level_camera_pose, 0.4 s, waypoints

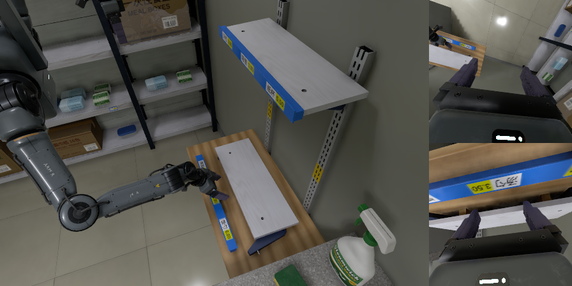R -44 891 592, 58 79 19, -30 0 95, 94. L -387 371 943, 0 100 0, -44 0 90, 94. Base. Camera 954, -6 72 69, 100 8 0
R489723398558579519470500595094 L403593486500600500456500590094 B500500500

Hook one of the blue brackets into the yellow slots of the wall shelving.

R493729399558579519469500595094
